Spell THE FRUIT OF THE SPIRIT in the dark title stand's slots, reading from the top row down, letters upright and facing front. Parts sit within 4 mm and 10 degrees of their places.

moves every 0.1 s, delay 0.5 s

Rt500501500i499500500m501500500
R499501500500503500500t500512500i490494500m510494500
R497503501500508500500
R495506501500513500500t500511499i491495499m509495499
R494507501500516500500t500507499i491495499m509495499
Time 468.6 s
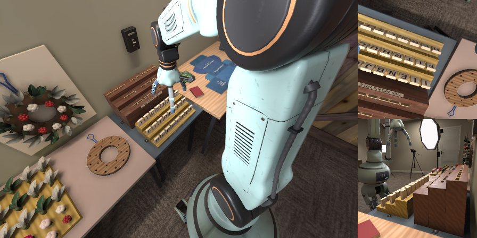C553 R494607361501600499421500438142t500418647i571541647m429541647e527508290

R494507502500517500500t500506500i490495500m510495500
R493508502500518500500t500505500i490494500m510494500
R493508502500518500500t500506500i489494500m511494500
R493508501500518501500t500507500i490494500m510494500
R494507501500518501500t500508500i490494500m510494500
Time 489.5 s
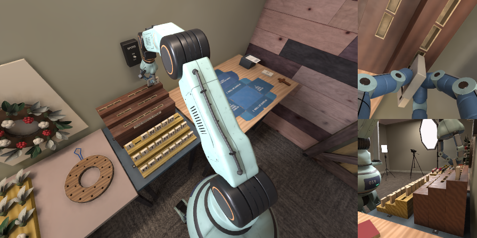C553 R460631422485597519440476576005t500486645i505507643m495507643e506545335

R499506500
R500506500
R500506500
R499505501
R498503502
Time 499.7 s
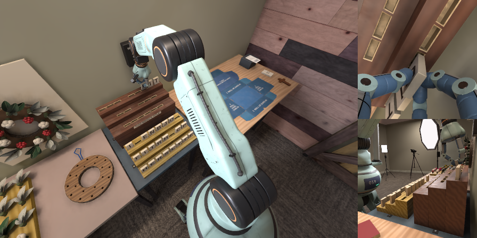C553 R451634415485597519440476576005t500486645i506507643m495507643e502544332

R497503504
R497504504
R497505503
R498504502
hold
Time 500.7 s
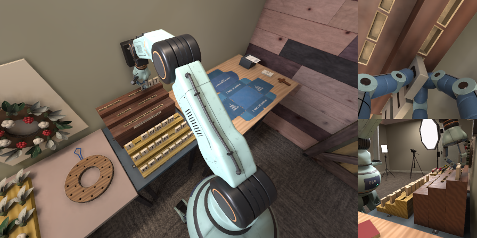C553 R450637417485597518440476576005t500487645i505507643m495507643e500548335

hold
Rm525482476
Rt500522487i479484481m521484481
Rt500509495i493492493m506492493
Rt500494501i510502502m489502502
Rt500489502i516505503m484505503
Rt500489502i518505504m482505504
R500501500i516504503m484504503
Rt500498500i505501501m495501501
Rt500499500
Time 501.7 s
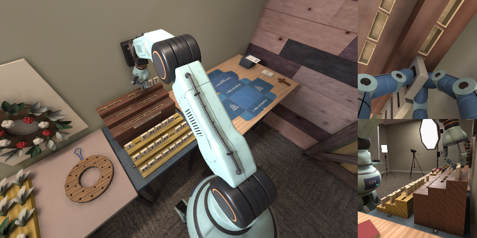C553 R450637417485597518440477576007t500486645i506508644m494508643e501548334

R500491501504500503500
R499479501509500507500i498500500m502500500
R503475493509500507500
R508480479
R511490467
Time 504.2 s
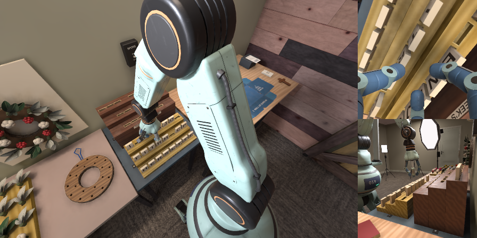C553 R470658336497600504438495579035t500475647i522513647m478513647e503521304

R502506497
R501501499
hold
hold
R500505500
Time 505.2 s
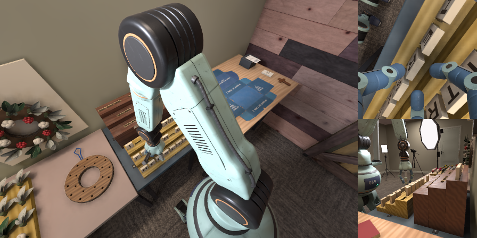C553 R475674321500600500438500579035t500475647i522513647m478513647e495527307

hold
Rt500501500i498499500m501499500
Rt500512500i489494500m511494500
hold
Rt500512500i492496500m510494500
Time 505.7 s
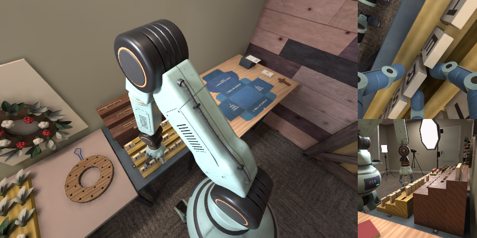C553 R475681321500600500438500579035t500475647i522513647m478513647e490533311

Rt500508496i488493494m511494494
Rt500516490i478487484m521487485
Rt500520487i474483480m525484480
R500494500t500526483i474482477m526482478
R500484500t500527482i477481479m523482479
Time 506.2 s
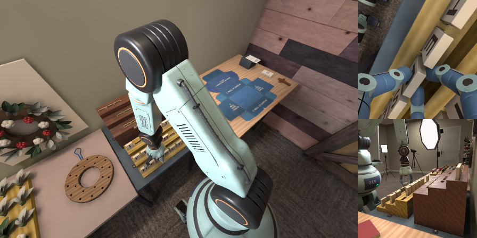C553 R475681321500600500438500579016t500484647i514509648m486509648e490533311

R500474501m522481479
R499465503t500526483i475482476m525482477
R496460509
R493459518501500501500
R490462528502500502500
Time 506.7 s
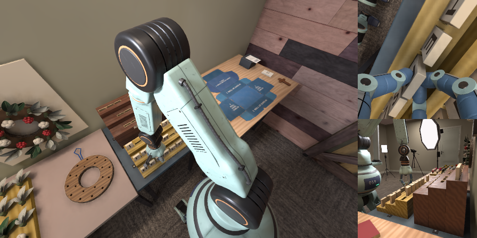C553 R475676321500600500438500579005t500486645i506507643m494507643e492530309

R487467535502499502500
R485474540503500502500
R485480542503500502500
R484482545504500502500
R484484545504500503500
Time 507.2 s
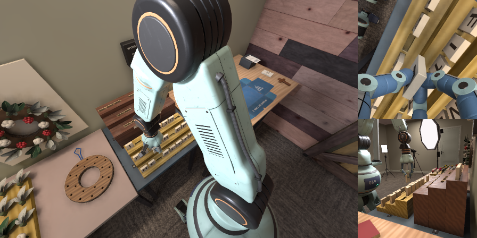C553 R472657329498600502438497579005t500486645i505507643m494507643e506518301

R483484545504500503500
R483484545504500503500
R484484544504500503500
R484484544504500503500
R483484545504500503500
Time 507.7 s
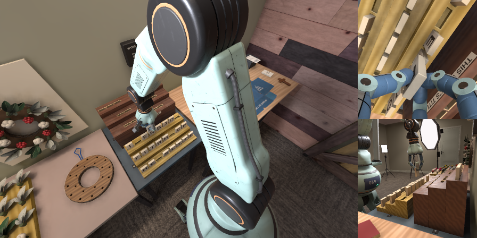C553 R464645353494600508438490578005t500486645i505507643m494507643e508519305

R483484545504500503500
R483485546504500502500
R483487546503500502500
R483490543503500502500
R484494538
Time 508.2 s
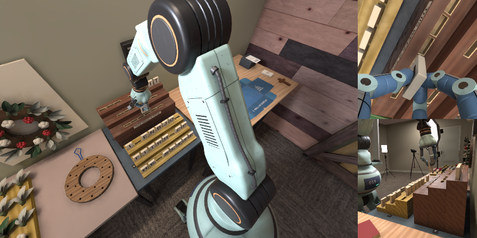C553 R453635381488598514439481577005t500486645i505507643m494507643e505525313

R487500530
R490506521501500501500
R494507512
hold
hold
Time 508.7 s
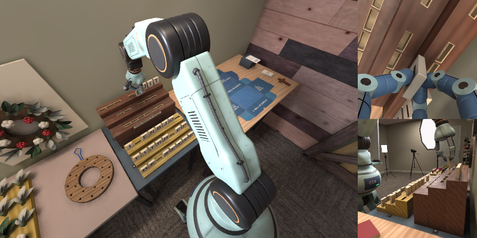C553 R445630402486597518439477576005t500486645i505507643m494507643e500537324

R500499500
hold
R499501500
R499503500
R499504500
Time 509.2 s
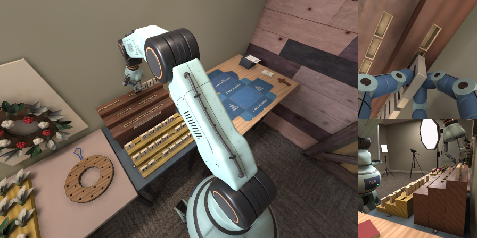C553 R443632408485597519440476576005t500486645i505507643m494507643e498542329

R499505499
R500506499t500525484i476480476m525481476
R500506500
R500505500
R499505501
R498504502
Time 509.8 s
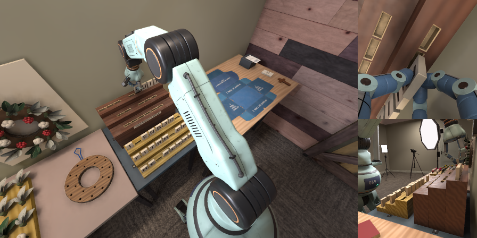C553 R442633408485597519440476576005t500486645i505507643m494507643e498543329

R497503503
R497503504
R497504505
R497505504
R498504502
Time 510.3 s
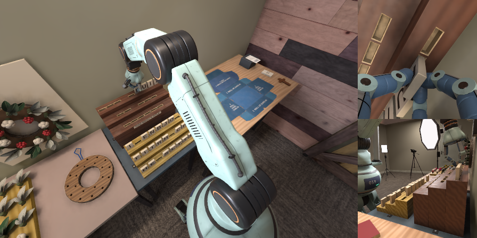C553 R442636409485597519440476576005t500486645i505507643m494507643e497545330

Ri475481476m524482477
hold
hold
R500500501500500500500
hold
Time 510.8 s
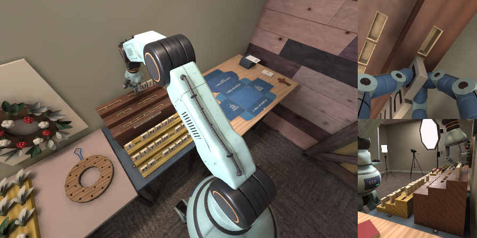C553 R441637410485597518440477576005t500487645i505507643m494507643e496547331

R499501501
hold
R500500500500500500500
hold
hold
Ri476481476m523482477
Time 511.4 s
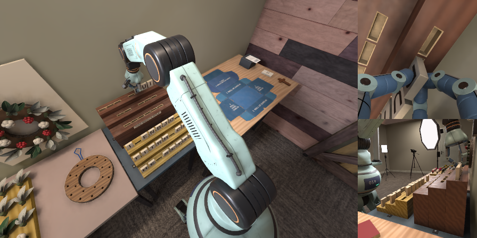C553 R441637410486597518439477576005t500487645i505508643m495508643e496547331

hold
Rt500518489i484486484m516486484
Rt500503498i501495497m499495497
Rt500491502i515504503m485503503
Rt500489503i518505504m482505504
Rt500488502i519505504m481505504
Rt500494501i511503502
Rt500499500i503500501m497501501
R500499501501500501500t500501500i499500500m501500500
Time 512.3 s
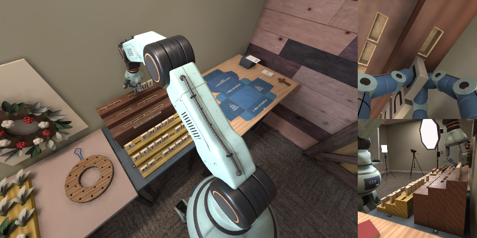C553 R441637410486597518439478576008t500486644i507509643m493509643e496547331

R499488501506500505500m503499500
R500477500510500508500
R509473493508500506500i499500500
R521478484i498499500m502500500
R532494478500500500500m501500500
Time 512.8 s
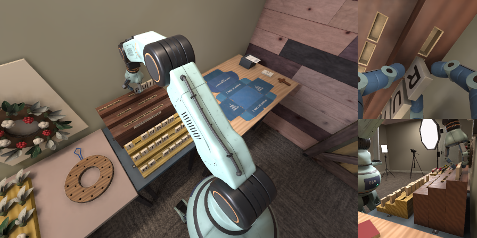C553 R441637410486597518440477576038t500475647i525513647m475513647e497547331

R539512475498500499500
R542522474497500497500
R542524474496500496500
R542524474495500496500
R542523474494500495500
